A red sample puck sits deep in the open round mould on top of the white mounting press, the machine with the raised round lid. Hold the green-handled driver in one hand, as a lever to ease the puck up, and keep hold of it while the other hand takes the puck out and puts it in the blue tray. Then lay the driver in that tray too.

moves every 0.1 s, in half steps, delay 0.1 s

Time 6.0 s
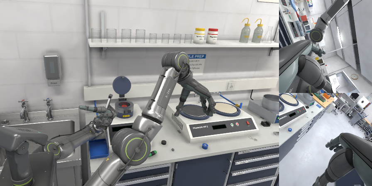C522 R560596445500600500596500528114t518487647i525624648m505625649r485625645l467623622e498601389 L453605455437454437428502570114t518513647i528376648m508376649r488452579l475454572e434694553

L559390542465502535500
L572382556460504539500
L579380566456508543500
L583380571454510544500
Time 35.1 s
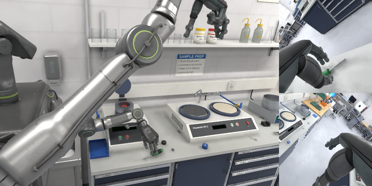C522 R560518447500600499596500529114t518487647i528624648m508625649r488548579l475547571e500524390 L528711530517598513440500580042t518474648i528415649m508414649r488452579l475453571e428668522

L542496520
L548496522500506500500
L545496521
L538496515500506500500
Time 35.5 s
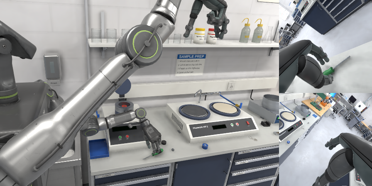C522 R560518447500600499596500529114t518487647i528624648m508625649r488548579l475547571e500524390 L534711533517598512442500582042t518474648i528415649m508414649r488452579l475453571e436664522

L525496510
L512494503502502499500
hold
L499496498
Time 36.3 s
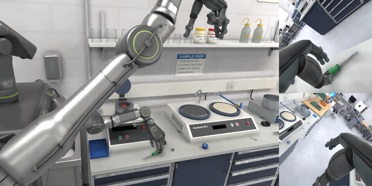C522 R560518447500600499596500529114t518487647i528624648m508625649r488548579l475547571e500524390 L538711535517598512444500583042t518474648i528415649m508414649r488452579l475453571e440661522

L499534498
L498538496500498500500
L498534496
L498528496
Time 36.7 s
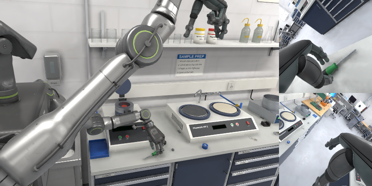C522 R560518447500600499596500529114t518487647i528624648m508625649r488548579l475547571e500524390 L538717535517598512443500582042t518474648i528415649m508414649r488452579l475453571e441662520

L496518497
hold
hold
hold
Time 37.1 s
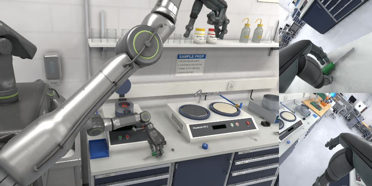C522 R560518447500600499596500529114t518487647i528624648m508625649r488548579l475547571e500524390 L538719535517598512443500582042t518474648i528415649m508414649r488452579l475453571e441663520

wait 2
L498500496
L498504496
L498508496
L499510498
L497496499i500499500
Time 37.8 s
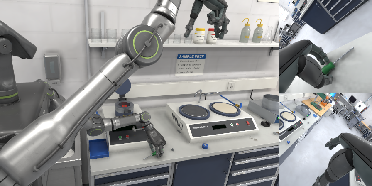C522 R560518447500600499596500529114t518487647i528624648m508625649r488548579l475547571e500524390 L538720535517598512443500582042t518474648i528415649m508414649r488452579l475453571e441663519

L497496499
hold
Li501499501
hold
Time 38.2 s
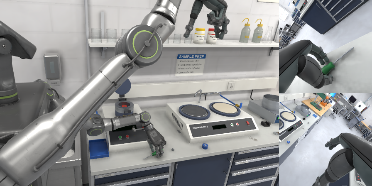C522 R560518447500600499596501529114t518487647i528624648m508625649r488548579l475547571e500524390 L538720535517598511443500582042t518474648i528415649m508414649r488452579l475453571e441663519

hold
L496498495i500499500
L493498494502498499500t500498500i500503500m500501500
Lt500494500i500506500m500505500
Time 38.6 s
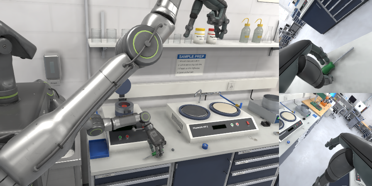C522 R560518447500600499596500529114t518487647i528624648m508625649r488548579l475547571e500524390 L538719535517598512443500582042t518474648i528415649m508414649r488452579l475453571e441663519

hold
Lt500495500i500507500m500505500
Lt500495500i500507500m500505500
Lt500495500i500507500m500505500
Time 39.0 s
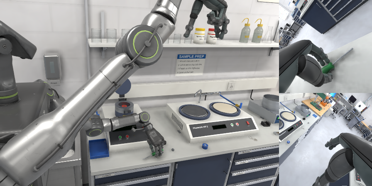C522 R560518447500600499596500529114t518487647i528624648m508625649r488548579l475547571e500524390 L538719535517598512442500582029t518468648i528421650m508420649r488452579l475453571e440664519

Lt500495500i500507499m500505500
Lt500496500i500507499m500505500
Lt500500499i500502499m500505500
Lm500502500
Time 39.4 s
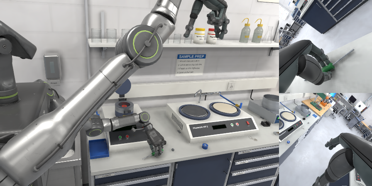C522 R560518447500600499596500529114t518487647i528624648m508625649r488548579l475547571e500524390 L538719535517598512442500582020t518464649i529427650m508426649r488452579l475453571e440664519

Lt501491498i499504499m500502499r500500499l500500499
Lt501483496i498507498m500504498r500500496l501500497
Lt502478494i498510497m499507496
Lt502480494m499508496r500500496l501499497
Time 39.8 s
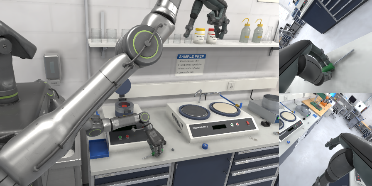C522 R560518447500600499596500529114t518487647i528624648m508625649r488548579l475547571e500524390 L538719535517598512442500582018t518463648i528428649m508426649r488452576l475453569e440664519

Lr500500497l501499497
Li498511497r500500497
Lr500500497l500500497
Lr500499497l500500497
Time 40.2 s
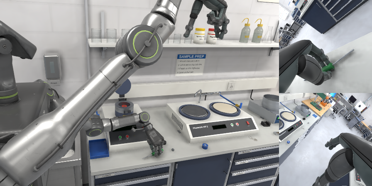C522 R560518447500600499596500529114t518487647i528624648m508625649r488548579l475547571e500524390 L538719535517598512442500582017t518462648i528428649m507427649r488452573l475452566e440664519

hold
L499494498r500499497l500499497
L499470498
L496440502504500498500
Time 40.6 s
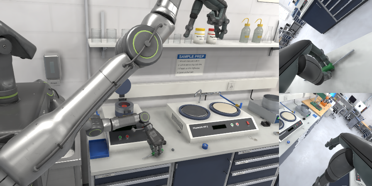C522 R560518447500600499596500529114t518487647i528624648m508625649r488548579l475547571e500524390 L538719535517598512442500582017t518462648i528428650m507427649r489451569l475452562e440664519

L489400510509498496500r499499498l500499499
L477370522516496492500
L466352536523492487500
L460346547528490485500r500498499
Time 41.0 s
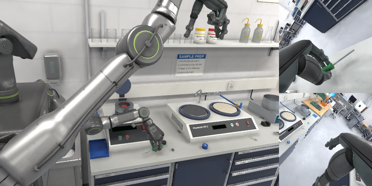C522 R560518447500600499596501529114t518487647i528624648m508625649r488548579l475547571e500524390 L536705537519597518441497581017t518462648i528428650m507427649r488451567l474451561e434662525

L457346553532490483500
L456348558534490484500
L453348560536488483500
L454350561537488480500
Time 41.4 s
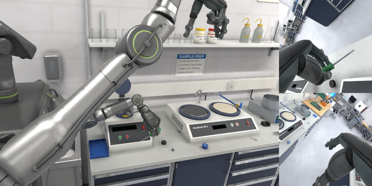C522 R560518447500600499596500529114t518487647i528624648m508625649r488548579l475547571e500524390 L530682546526590534436490576017t518462648i528428650m507427649r488449566l474451561e425656535

L450352563539486480500
L448356568541486479500
L444360575543486478500
L441368581546484476500
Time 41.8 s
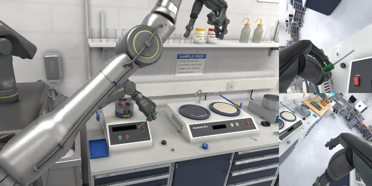C522 R560518447500600499596501529114t518487647i528624648m508625649r488548579l475547571e500524390 L524660558532578554429482568017t518462648i528428650m507427649r488449566l474451561e414645546

L437378587552484474500
L432392596557482471500
L428412606563480469500
L423434613564478468500
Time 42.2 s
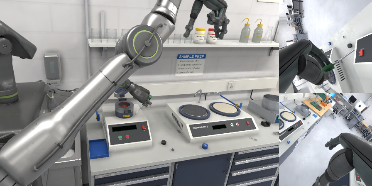C522 R560518447500600499596501529114t518487647i528624648m508625649r488548579l475547571e500524390 L514641573535557575421476556017t518462648i528428650m507427649r488449566l474451561e398633555

L424462615566478467500
L426484612564480468500
L435504601560482472500
L442514589553484475500
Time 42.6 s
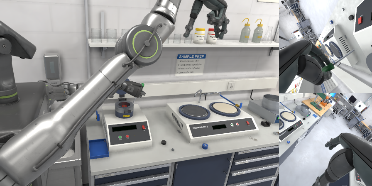C522 R560518447500600499596500529114t518487647i528624648m508625649r488548579l475547571e500524389 L503633592532524592411475538017t518462648i528428650m507427649r488449566l474451561e380629555

L453520570543488480500
L462520555534490484500t502482495i499511496
L474514534
L484508518514496496500
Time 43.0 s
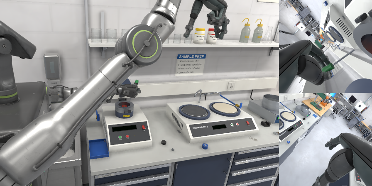C522 R560518447500600499596501529114t518487647i528624648m508625649r488548579l475547571e500524389 L496635603527500596406478527017t517462648i528428649m507427649r488449566l474451561e373634552

hold
L496498500
L496496497502498499500
hold
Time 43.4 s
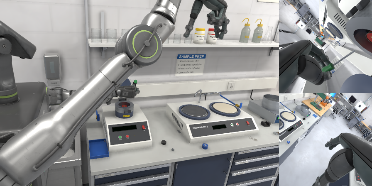C522 R560518447500600499596500529114t518487647i528624648m508625649r488548579l475547571e500524389 L495636605526496596406477525017t517463648i529429649m507427649r488449566l474451561e373635552

hold
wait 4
L497496495
hold
hold
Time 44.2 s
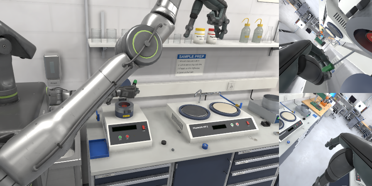C522 R560518447500600499596500529114t518487647i528624648m508625649r488548579l475547571e500524389 L495636605526495597406478524017t517463648i529429649m507427649r488449566l474451561e373636551

hold
L490510493498500496500
L483526492497500495500
L481542491497500493500
L483550492
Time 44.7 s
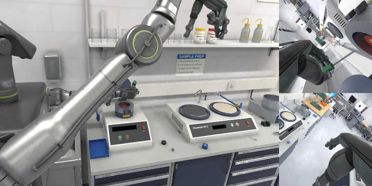C522 R560518447500600499596501529114t518487647i528624648m508625649r488548579l475547571e500524389 L494639604526496597405480524017t517463648i529429649m507427649r488449566l474451561e371637550

L491552495
L496550495
L498544496
L498534496
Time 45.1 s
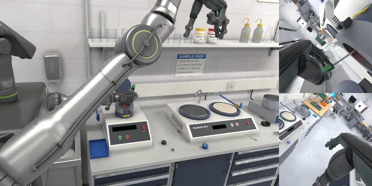C522 R560518447500600499596500529114t518487647i528624648m508625649r488548579l475547571e500524389 L493647604525496597405481524017t517463648i529429649m507427649r488449566l474451561e371644547

L501520497497500508500
L506508499495500518500
L512500501492500526500
L514498502491500528500t503481494
